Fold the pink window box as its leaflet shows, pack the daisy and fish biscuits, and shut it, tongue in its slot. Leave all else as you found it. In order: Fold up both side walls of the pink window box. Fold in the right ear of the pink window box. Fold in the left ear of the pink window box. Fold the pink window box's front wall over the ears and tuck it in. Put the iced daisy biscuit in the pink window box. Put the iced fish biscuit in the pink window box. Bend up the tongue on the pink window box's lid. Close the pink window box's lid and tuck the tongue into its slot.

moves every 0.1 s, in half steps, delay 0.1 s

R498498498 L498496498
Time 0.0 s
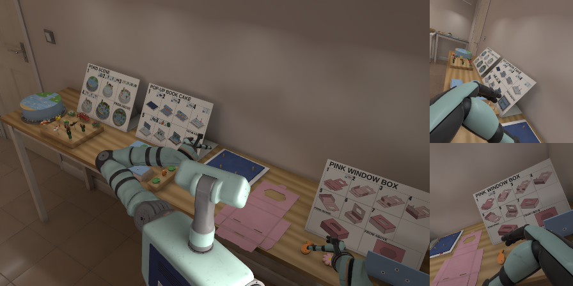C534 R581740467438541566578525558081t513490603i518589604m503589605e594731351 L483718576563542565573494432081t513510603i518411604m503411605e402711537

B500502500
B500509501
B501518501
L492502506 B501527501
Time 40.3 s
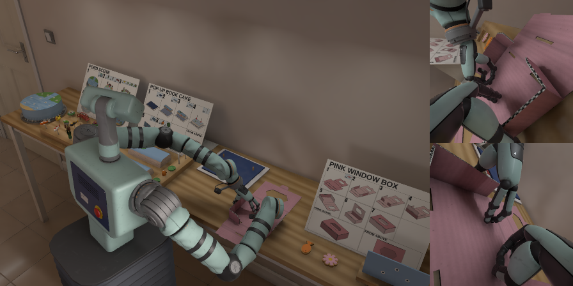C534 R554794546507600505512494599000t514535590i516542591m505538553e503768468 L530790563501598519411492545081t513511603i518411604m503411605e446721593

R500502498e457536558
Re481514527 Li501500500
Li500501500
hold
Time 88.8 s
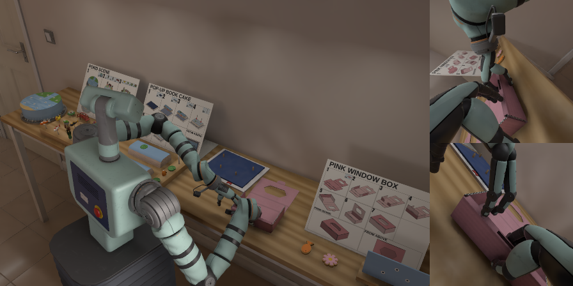C534 R537789538502600504548495587008t513533602i518553604m504554604e487776462 L514780553519598511408513537081t513510603i517420606m503411605e438713609

Rt501502499
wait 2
Ri499496499
Rt501502499
hold
L498504502e508486492
Rt501502499 L498494502i502506501
L502490504499512510500
R498496500i501497499 L504492508495530514500
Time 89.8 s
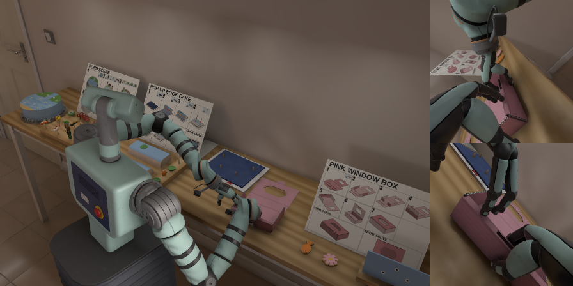C534 R537790538502600504548495587008t514532602i517552604m504554604e488777462 L514779553516598511409510541080t513510603i519423607m503411605e439710608

L509494513493540516500
R496496500 L519492519493542516500
L527492521491540512500i499501500
L525494517489540511500i499499500
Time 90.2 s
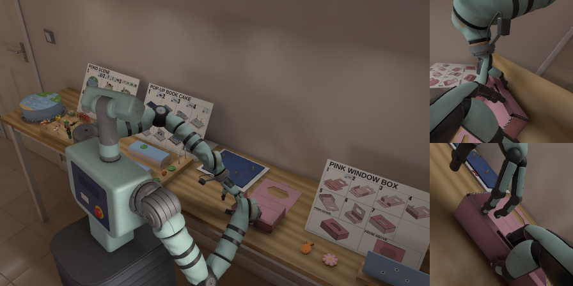C534 R537789538502600504548495587008t514532602i519552604m504554604e488777462 L517778556508600503423504563079t513510603i519426607m503411605e441703606

L517496517491542514500i499490499
Rt499504499 L509496511491542514500i499487498
Ri499498499 L502500504494528508500i499489497
L496502500498512502500
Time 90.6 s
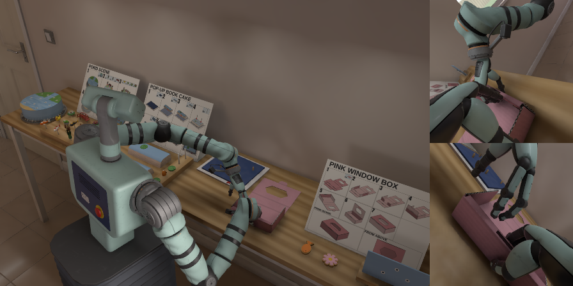C534 R537789539502600504548495587008t514532602i519552604m504554604e488777461 L521778559498600495445503583081t513510603i518415605m503411605e442719601

Rt499504498 L496500500500502500500
L496498500
hold
hold
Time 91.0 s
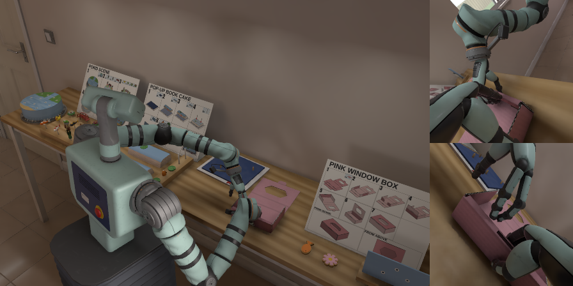C534 R537789538502600504548495587008t513533602i518553604m504554604e488777461 L521778559497600494447503584081t513510603i517415605m503411605e443721599

Rt500503499
hold
R496496500
R494494500
hold
Ri501497499
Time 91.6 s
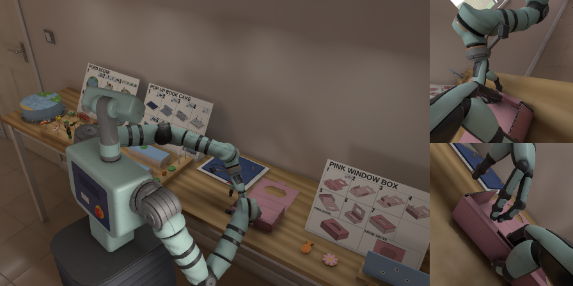C534 R537789538502600504548495587008t513533602i518553604m504554604e487777461 L521778559497600494446503584081t513510603i517415605m503411605e443721599

hold
hold
Rt501504499
hold
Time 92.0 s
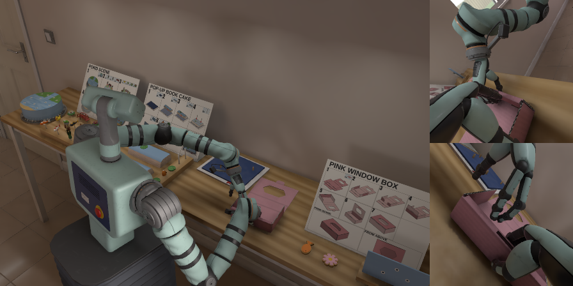C534 R537789538502600504548495587008t513533602i518553605m504554604e488777461 L521778559497600494446503584081t513510603i517414605m503411605e443721599

Ri499497500
hold
hold
hold
Rt500504499
Ri500497499
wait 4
Ri499497498
Rt500503498
hold
hold
Rt500503499
hold
Ri501496500
hold
hold
hold
Rt500504499
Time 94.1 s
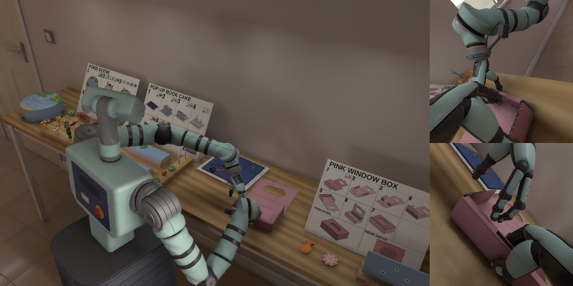C534 R537789538502600504548495587008t513533602i518553604m504554604e488777461 L521778559497600494446503584081t513510603i517413605m503411605e443721599

Ri499497499
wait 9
Rt500505499
Ri500498499
hold
Ri500497498
Rt500504498
Rt500503498
L494496498
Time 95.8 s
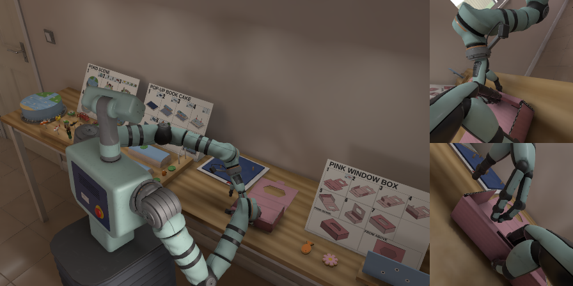C534 R537789538502600504548495587007t513534602i518553604m504554604e488777461 L521778559497600494446503584081t513510603i518413605m503411605e443721599

L490498495
R496498500 L490500495
R496498500500498500500i500497500 L492506496
R496498500 L494510498
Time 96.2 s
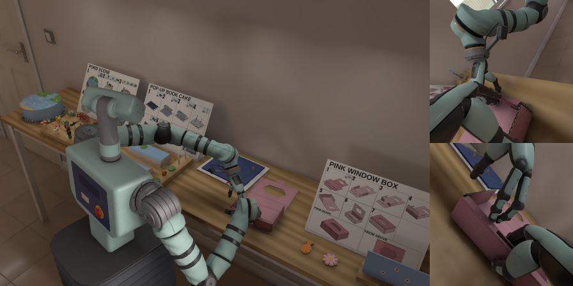C534 R536789538502600504548495588008t513533602i518553604m504554604e487777461 L520779558497600494446503584081t513510603i517412605m503411605e442721600

R496498500t501503499i500496500 L496510500i501498499
L498510502500500500500
L498510500
hold
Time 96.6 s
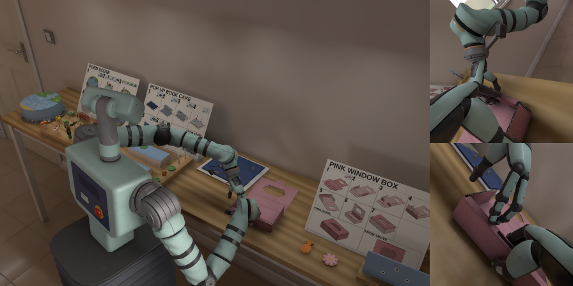C534 R536789538502600504548495588007t513534602i518553605m504554604e487777461 L520780558498600493446505584081t513510603i519410604m503411605e442722600

Li499501500
Rt501502499
hold
Ri500496498 Li498501500
Rm500499499
Li498502500
Rt501502500
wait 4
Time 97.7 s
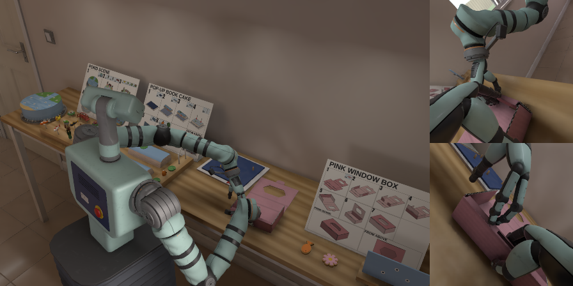C534 R536790538502600504548495588008t513534602i518553604m505554604e487777461 L520780557498600492447506584081t513510603i518411604m503411605e442723600

Rm501500500
Ri500496499
hold
Li499502500
Rt501501499i499495499
Rm499499500
hold
Rt501501500 Li499502500
Li499501499
hold
Li498501499
Rt500502500 Li498500499
Ri500496499
Li499499499
Li499499499
Rt500501499 Li499499499
Ri501495499 Li499499499
Li499499499
Li499499499
Li499499499
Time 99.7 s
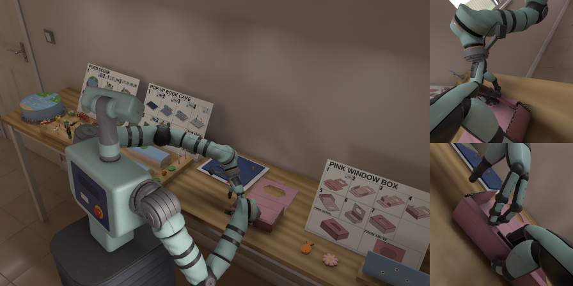C534 R536789538502600504548495588008t513533602i519553604m504553604e487777461 L520780557498600492447506584081t513510603i518409604m503411605e442723600

hold
Ri499496498 Li499499498
Li499498498
L498500502i499498498
L498490502
L500488502
L502492506i499498498
L500498506i500499500
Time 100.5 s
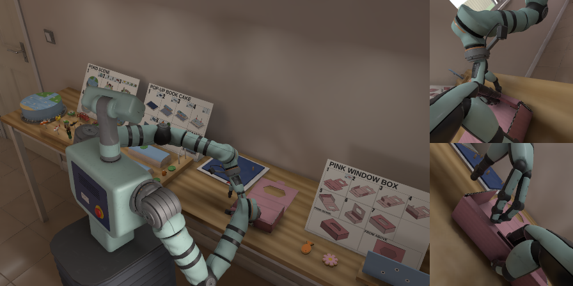C534 R536790538502600504548495588008t513533602i518552604m504553604e487777461 L521779558497600494447504584081t513510603i517410604m503411605e442721600

L496506502i501500500
Rt500503499i500497499 L496510500i501500500
L498510500
Rt499495501i500502501m500505501 L496510500
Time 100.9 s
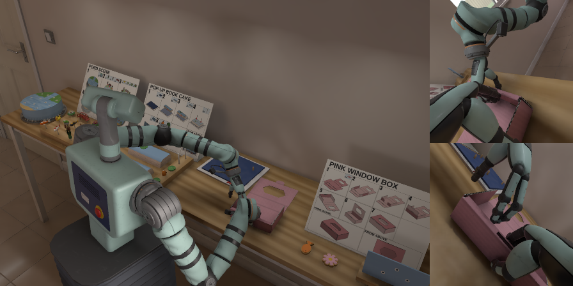C534 R536790538502600504548495588008t513532602i518552604m504553604e487777461 L521780559498600494446504584081t513510603i517410604m503411605e442723599

R498498500t499489502i499505501m500506501 Li500502501
Rt500487502i499506501
Ri499505501m500503501
Li500505502
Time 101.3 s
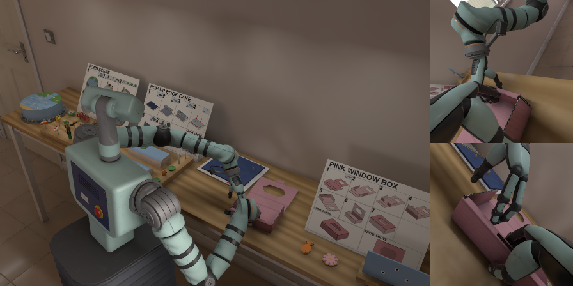C534 R536790538502600504548495588024t512522604i517557605m504559605e487777461 L520781559498600493446505584081t513510603i518408603m503411605e442723600

Ri500502500
Li500505502
Li500505502
hold
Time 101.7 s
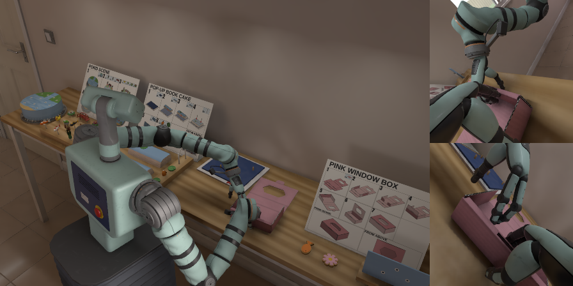C534 R536790538502600504548495588029t513519604i517560605m504560605e487777461 L521781559498600493446505584081t512510603i518409604m503411605e442723600

Li500506502
hold
hold
hold
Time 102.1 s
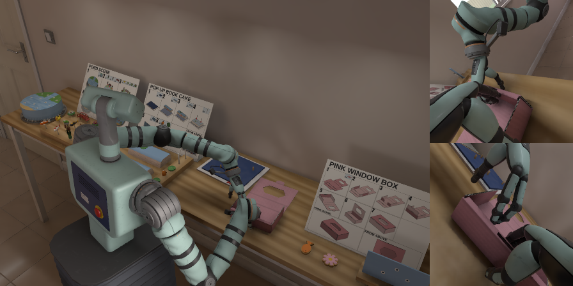C534 R536790538502600504548495588029t513519604i517560605m504560605e487777461 L521780559498600492446505584081t512510603i518410604m503411605e442723600

Li500507502
hold
Li501507502
hold
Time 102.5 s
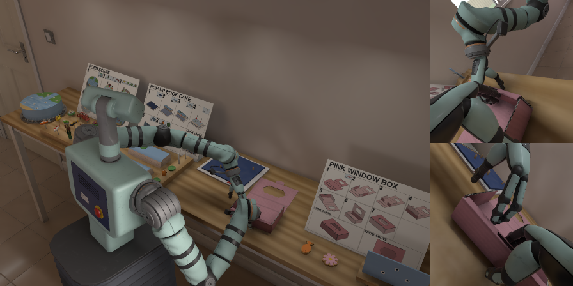C534 R536790538502600504548495588029t513519604i517560605m504560605e487777461 L521780559498600492446505584081t512510603i517410604m503411605e442723600

hold
Li501508502
hold
Li500508503
L496506500
Li500509502
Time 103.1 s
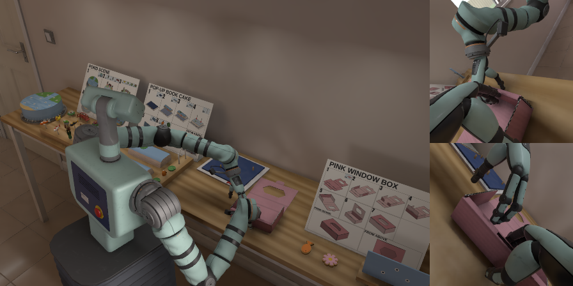C534 R536790538502600504548495588029t513519604i517560605m504560605e487777461 L521780559498600492446505584081t512510603i518410604m503411605e442723600

hold
hold
hold
hold
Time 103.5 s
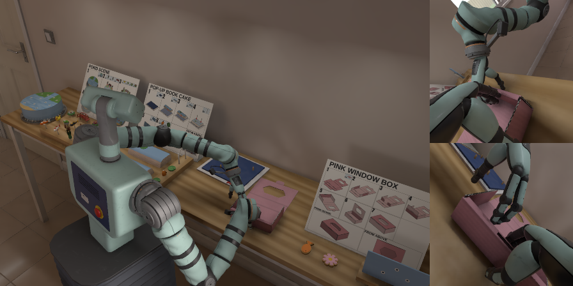C534 R536790538502600504548495588029t513519604i517560605m504560605e487777461 L521780558498600492446506584081t513510603i518411604m503411605e442723599

Li501511503
Li501512503
Li500514503
Li500516504
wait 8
Li501514503
hold
Rt500498500i500502500m500502500
R500488500m500503500
R502476498500498500500m500502500
